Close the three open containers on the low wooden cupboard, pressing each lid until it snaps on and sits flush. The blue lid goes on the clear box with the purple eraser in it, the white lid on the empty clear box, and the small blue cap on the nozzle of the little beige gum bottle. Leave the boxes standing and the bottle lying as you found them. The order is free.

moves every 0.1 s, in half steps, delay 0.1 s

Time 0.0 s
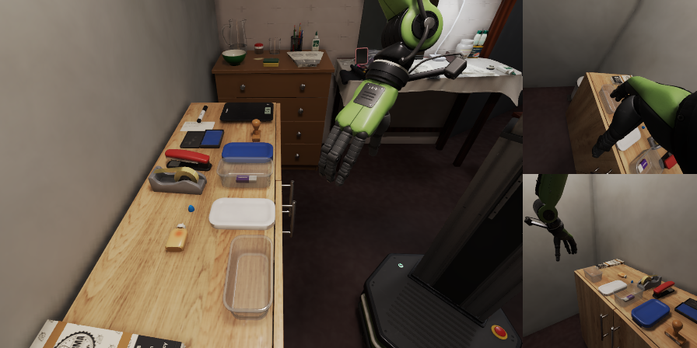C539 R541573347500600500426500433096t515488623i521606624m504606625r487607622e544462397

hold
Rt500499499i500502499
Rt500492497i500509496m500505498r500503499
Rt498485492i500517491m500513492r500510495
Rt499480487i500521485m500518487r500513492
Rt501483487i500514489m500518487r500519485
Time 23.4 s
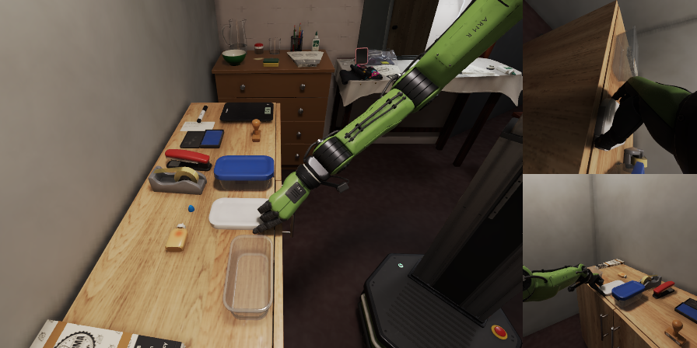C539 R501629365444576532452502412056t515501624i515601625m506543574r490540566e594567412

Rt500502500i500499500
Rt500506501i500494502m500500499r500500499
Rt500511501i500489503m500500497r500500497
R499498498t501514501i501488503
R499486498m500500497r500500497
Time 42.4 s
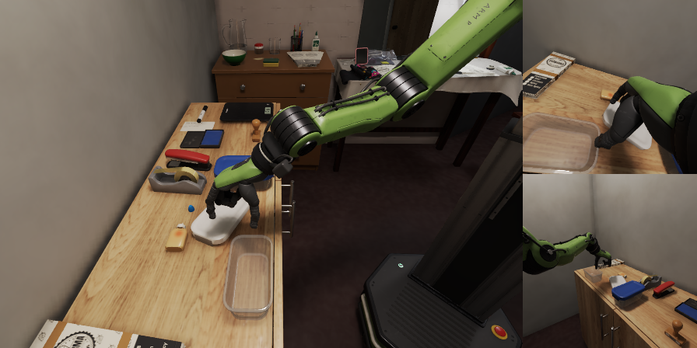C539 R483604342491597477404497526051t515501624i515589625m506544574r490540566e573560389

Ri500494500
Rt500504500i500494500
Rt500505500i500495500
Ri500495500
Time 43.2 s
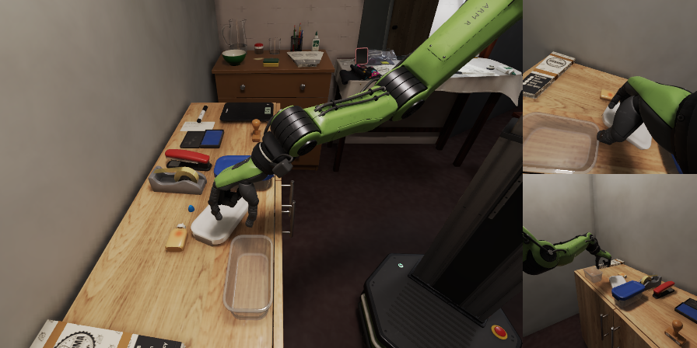C539 R483604342491597477404497526032t515512624i515575625m506544574r490540566e573560389

Rt500504500i500495500
Rt500505500i500495500
Rt500505500i500495500
Rt500505500i500495500
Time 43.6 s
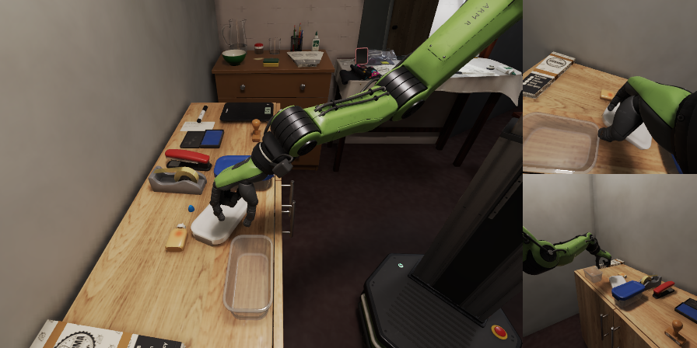C539 R483604342491597477404497526026t515516624i515569625m506544574r490540566e573560389

Rt500505500i500495500
Rt500505500i500495500
Rt499505500i500495500
Rt499505500i500495500
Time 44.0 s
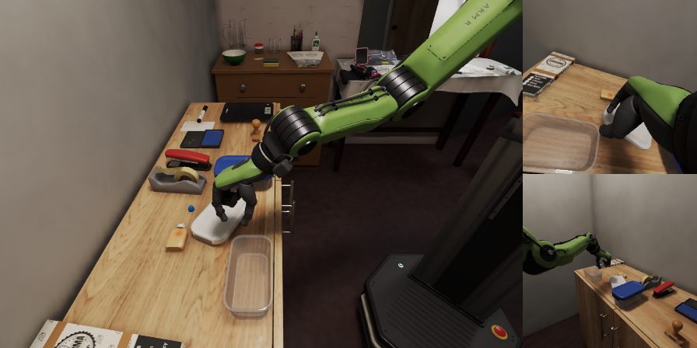C539 R483604342491597477404497526016t516522624i516563625m506544574r490540566e573560389

Rt499505500i500495500
Rt500505500i500495500
Rt501506500i501495500
Rt501505500i501494500
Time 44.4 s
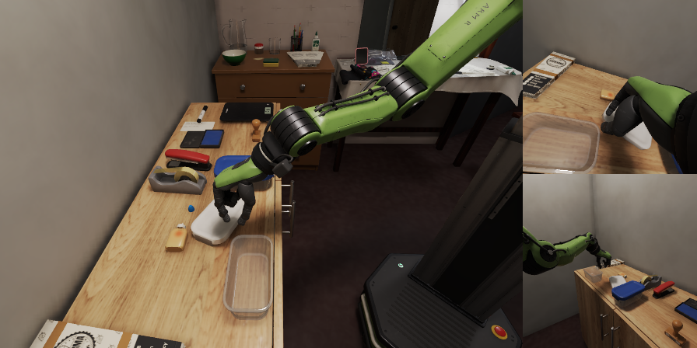C539 R483604342491597477404497526008t515528625i516557626m506544574r490540566e573560389

Rt500505500i501495500
Rt500505500
Ri500499500
Rt499493502i498514503m499501506r500500502
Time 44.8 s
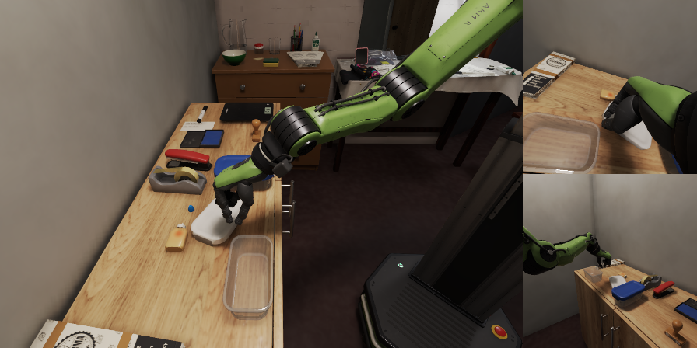C539 R483604342491597477404497526000t515535625i517551626m506544574r490540566e573560389

Rt497470502i498542501m498513525r499501515
Rt500448494i502563490m497550540r497529544
Rt500443484i505562479m498572529r497566544
Rt499459482i506537482m500567508r499582521
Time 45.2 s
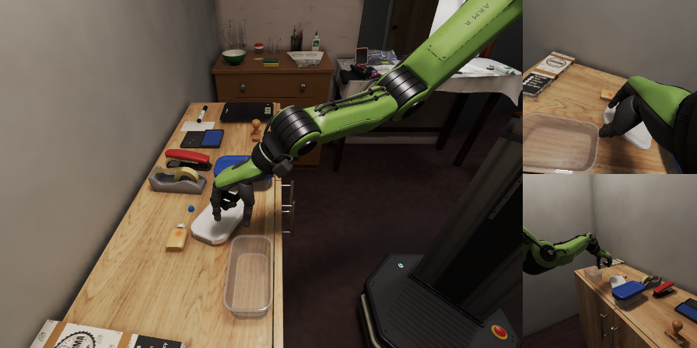C539 R483604342491597477404497526076t514497625i516603624m504573611r488552600e573560389

Rt499477485i503512491
Rt501491492i502505495m501515495
Rm500508496r500512493
R498500505t501503504i500495505m500498504r500499503
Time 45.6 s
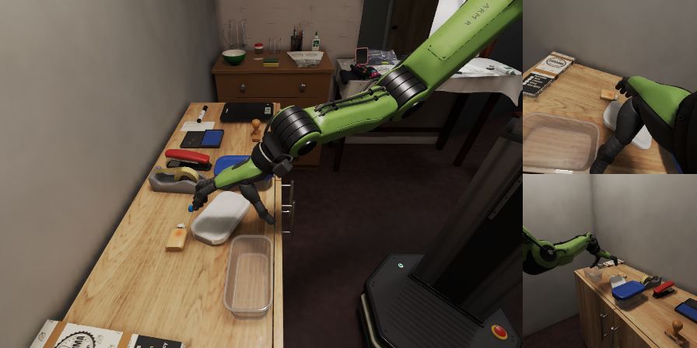C539 R483604342491597477404497526096t514464607i521628608m504626610r488624608e573560389

R486506525504504498500t500512509i500489509m500490509r500491508
R473512550507508497500t500512509i500488509m500488509r500489509
R462518572511512495500t500511507i500494504m500494504r500495504
R458524582511512495500i500495503m500495503r500496503
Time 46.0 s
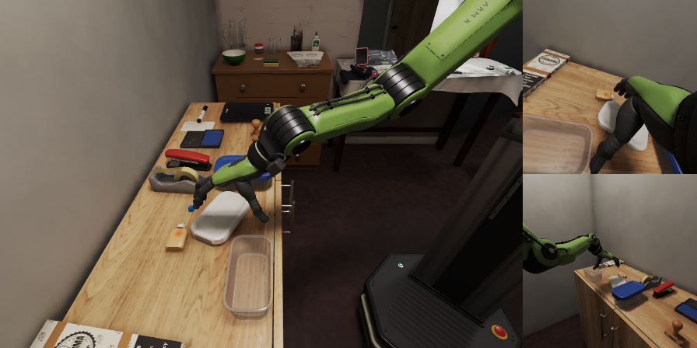C539 R479606350491598481405497530096t515475616i521618617m504618618r488618615e570557391

R464530575508510499500i500496503
R473538561506506500500t500496498i500498501m500499501
R485540538502502499500t500495497i500499501m500499501
R494536517t500501500
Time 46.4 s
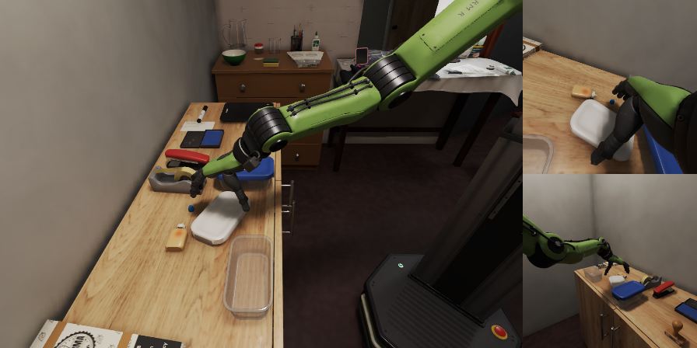C539 R472613364492599487407497536096t515477617i521614619m504615620r488615617e566554392

R500522506i500499500m500499500
R501506502t500508503i500495502m500497501
Rt500501501i500501500m499500500
Rt500502501i500499501m500499501
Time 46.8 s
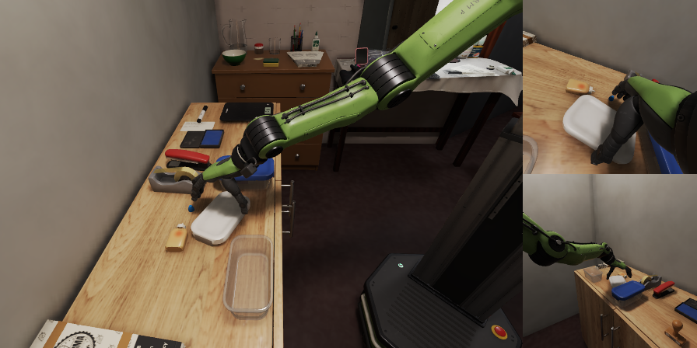C539 R471617365492599486407497536096t515482619i521612620m504613621r488615617e566554391

Rt500498500i500502500m500502500
Ri500501500
R500510500499500498500i500501499
R500526500
R499536498497498499500
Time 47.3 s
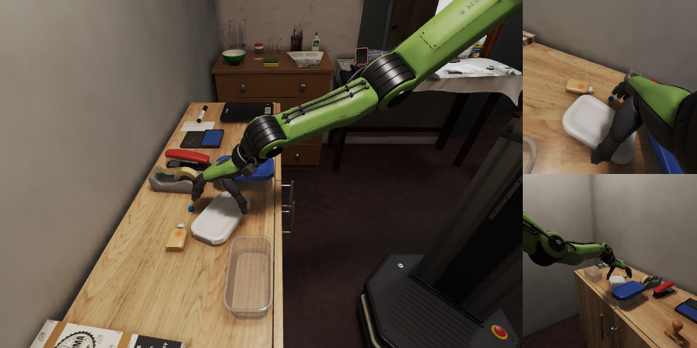C539 R471619365493599486407498536096t515480619i521614620m504615621r488615617e565553390

R499538498497498499500
R500532500497498499500
R500524500
R500514500
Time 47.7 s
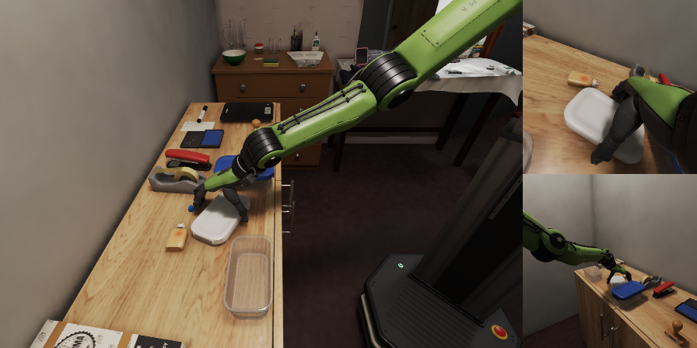C539 R471626365494599484406500534096t515480619i521614619m504615621r488615617e563552386

R500506500
hold
R500500500500500500500
R500498500
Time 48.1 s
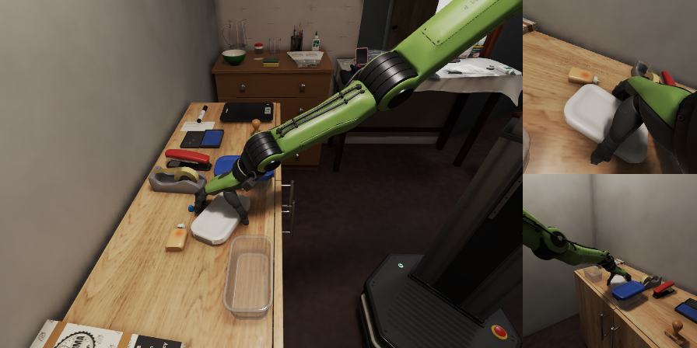C539 R471628365494598484406500534096t515480619i521614619m504615621r488615617e563551385

hold
Rt500501500m500498501r500499501
Rt500507504i500496503m500494503r500494503
Rt500506503m500494503
Rt500506503i500495503m500494503r500494503
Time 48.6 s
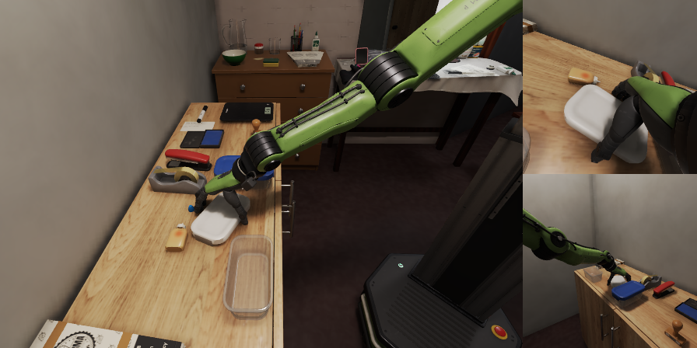C539 R471628365494598484406500534096t515484622i521611621m504610624r488610620e563551385

Rt500506502i500493503m500495501r500496502
Ri500494503m500495501r500496501
Rt500504501i500495502m500496500r499496501
Rt500497499i500501499m500494500r499494500
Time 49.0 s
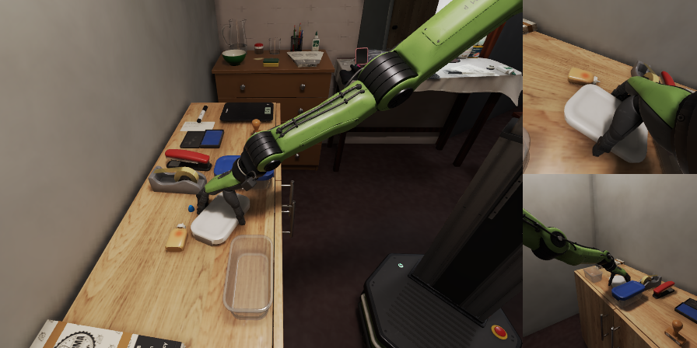C539 R471628365494598484406500534096t515489623i521606624m504604625r488606621e563551385

Rm500495500r500495500
Rm500494500r500495500
Rm500494500r500495500
Rt501501501i500501500m500499501
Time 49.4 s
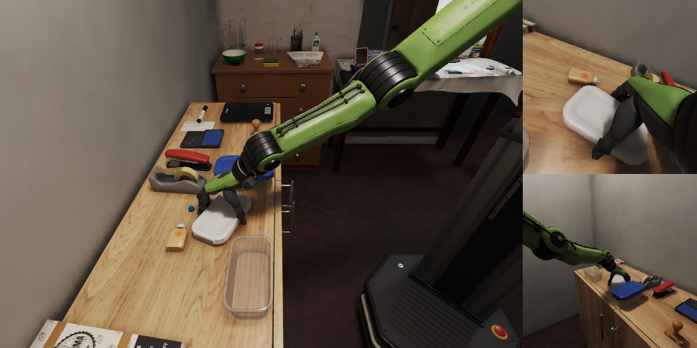C539 R471627365494598484406500534096t515485622i521604625m504598625r487598622e563551385

Rt500507502i500497501
Rt500512503i500495501m500499500
Rt500513504i500494502m500497500r500498500
R500494500t499515505i500494502m500494500
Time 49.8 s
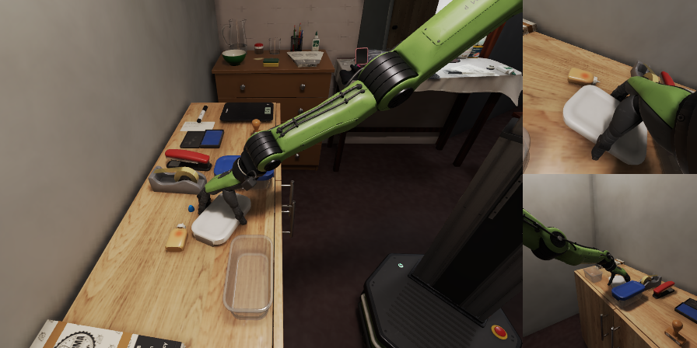C539 R471627365494598484406500534096t515486622i521603625m504599625r487597621e563551385

R500484500502502499500t499515505i500493502m500493500r500497501
R501462493503502501500t499515504i500491502r500496501
R506440478m500493500
R514422455503494501500i500493502r501497500
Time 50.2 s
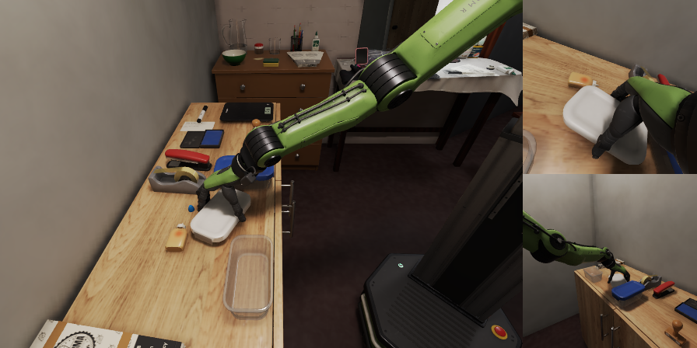C539 R472620363493599485406499535096t515487623i521601626m504598625r487597622e565554389

R523416430503488501500
R534430408502480499500
R544454396499474498500
R547474392499472498500
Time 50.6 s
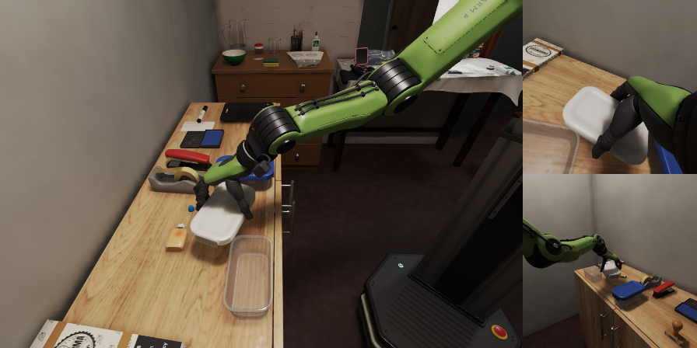C539 R479605346495599485402499522096t515487623i521602626m504598625r488597621e569557387

R550490394497470497500
R548500401497472497500
R543506415497474499500
R532512435498480501500
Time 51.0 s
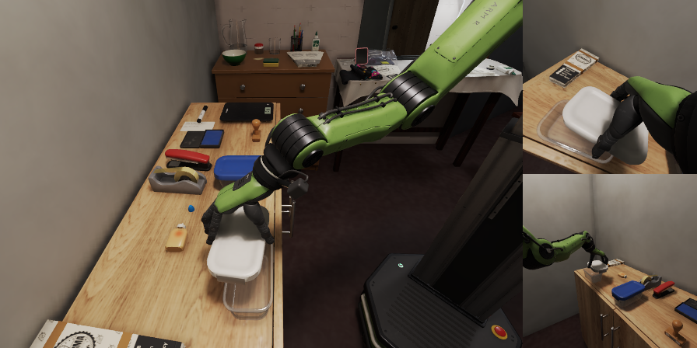C539 R488604328500599484400500504096t515487623i521602626m504598625r488596621e573560379

R522522459498486501500
R513522478500492500500
R505512491500496500500t498515504i500494502m501494500
hold
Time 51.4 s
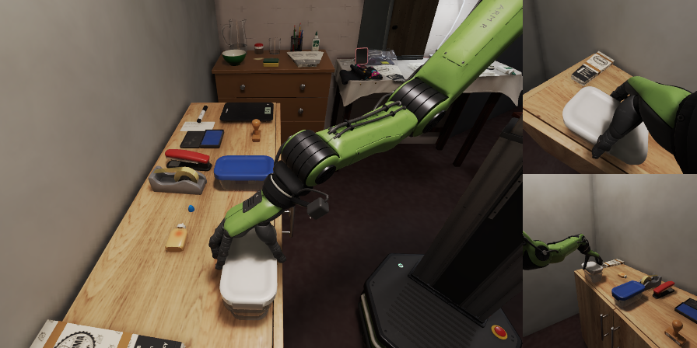C539 R492608320501599483400500494096t515487623i521602626m504598625r488596621e576561374

hold
hold
R502502504496502502500
R503506507493504505500
R503510507491502506500t501516504i499495501r499497501
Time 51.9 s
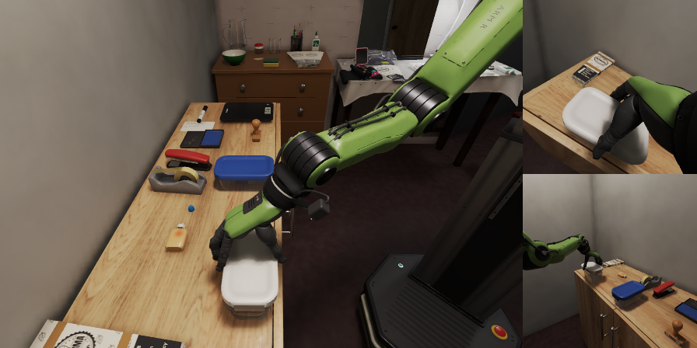C539 R492608320500598482400499495096t514487622i522601626m505598625r488596621e576561375

R502512504492500507500
R501512502
R501512502498500501500
R500508500
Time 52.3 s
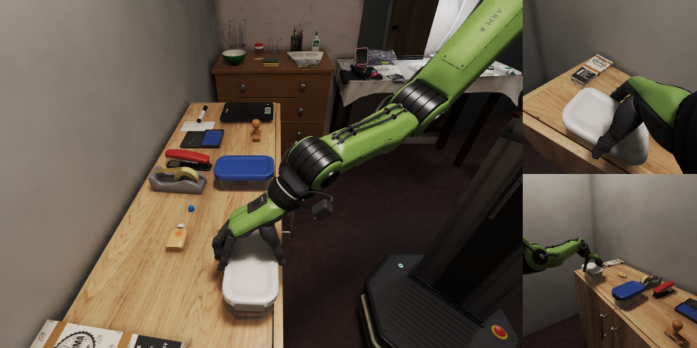C539 R492611321496597477400495496096t514487623i521601626m505597625r487596622e578563378

R499506498m500496500r501499500
R498502496
R495502493
R493504492498500501500
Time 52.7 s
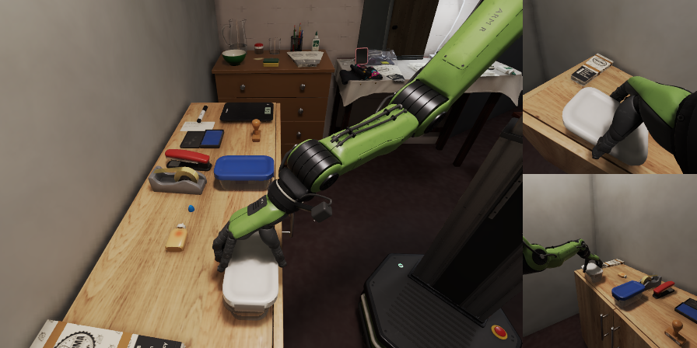C539 R492612321496597477400495496096t514487623i521601626m504597625r488596622e578563377

R493504492
hold
R497500499500500500500
R500506500503500497500
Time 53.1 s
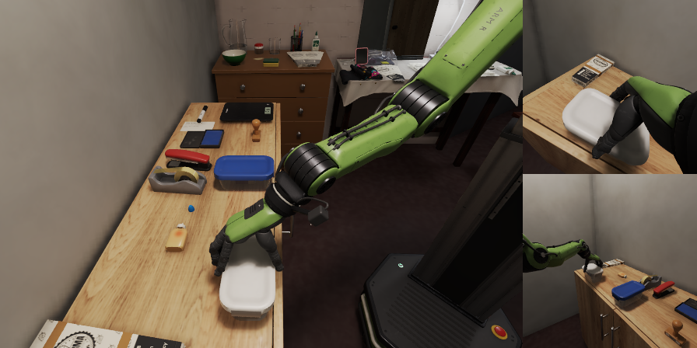C539 R491612319496597476400495496096t514487623i521601626m504597625r488596622e577562376

R499508498506500493500
R497510497507500491500
R497510499507500491500
R500506500504500494500
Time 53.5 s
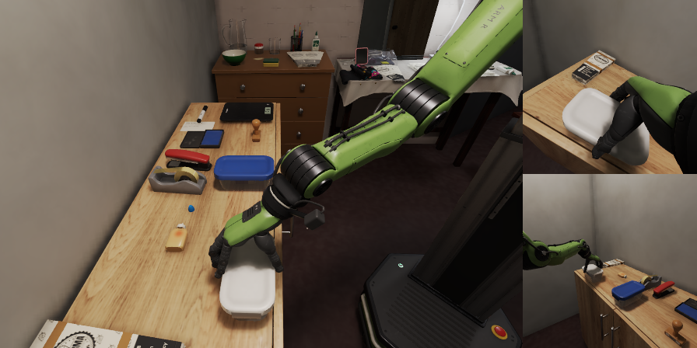C539 R491615319501598480400500496096t514487623i521601626m504597625r488596622e575560372

hold
hold
hold
Rt501512503i500497501m500497500r500499500
Rt500504501i500499500m500499500
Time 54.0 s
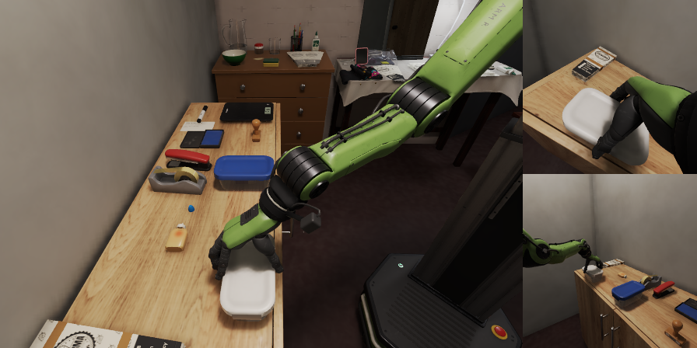C539 R491615319502598481400502496096t514487623i521601626m504597625r488596622e575560372

Rt500499500i500501500m500501500r500501500
Rt500498498i500502499m500502500r500502500
Rt500497498i500504498m500504500r500504500
Rt500495497i500505498m500505500r500505500
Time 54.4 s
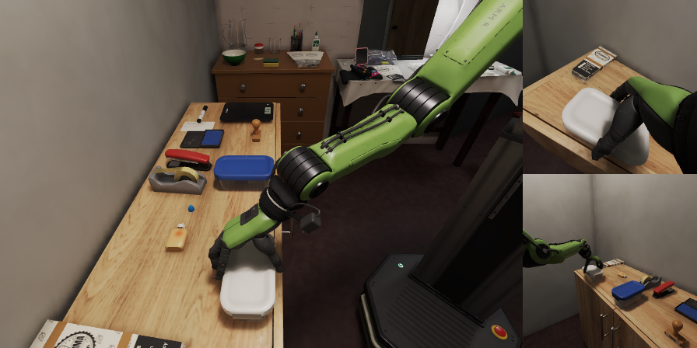C539 R491615319502598481400502496096t515485621i521601626m504599625r488597622e575560372

Rt500494497i500514494m500513497r500513497
Rt500498499i500512494m500511497r500512497
Rt500502501i500508496
Ri500503498
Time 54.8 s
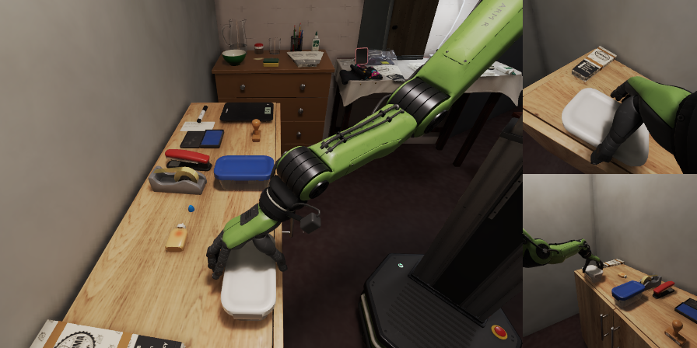C539 R491615319502598481400502496096t515479619i521608623m504610623r488609620e575560372

R500496500
R500480500i500503498
R500462500502502499500i500504498
R500452500
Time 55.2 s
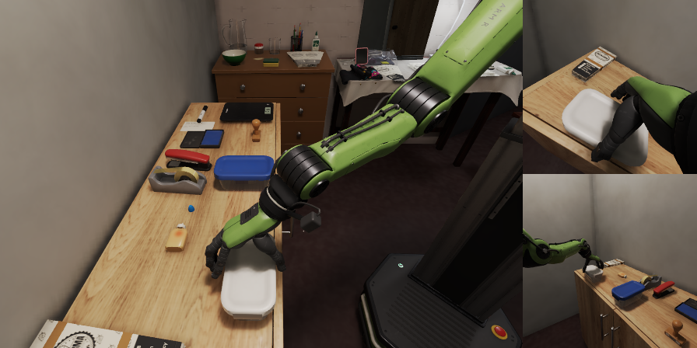C539 R491612319502598482400502496096t515482620i521607624m504612622r488612619e574560373

R500452500501500502500
R502470499501500502500
hold
hold
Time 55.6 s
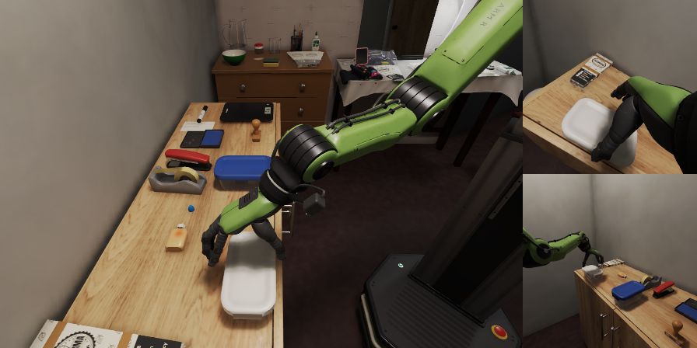C539 R491604319502598482400501497096t515482620i521607623m504612622r488612619e574560374

R499500498
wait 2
Rt505503501i501506497
Rt532522503i502513493m500507499r500503499
Rt557554493i504526484m500518495r498512495
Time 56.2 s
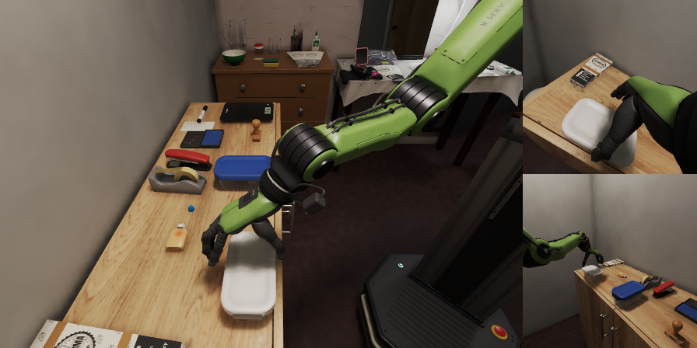C539 R491604319502598482400501497096t516483620i521608623m504612622r488612619e574560373

Rt554582473i505531477m500527491r497519491
Rt518592456i504522482m500531483r496524484
Rt484571461i502512488r497519485
Rm500511490r498513488
